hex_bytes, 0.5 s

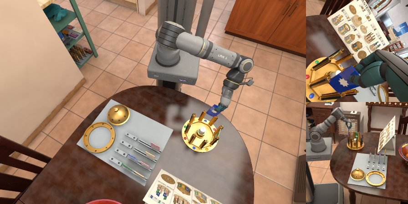R 290 697 358, -15 99 -1, -39 -7 -92, 0, tips 13 33 104, 17 46 105, 4 45 105. Base. Camera 918, -2 87 49, 100 2 0

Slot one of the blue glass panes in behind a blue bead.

7CD7B7B3B7E1918804FFF800800800800800800800800800800800800
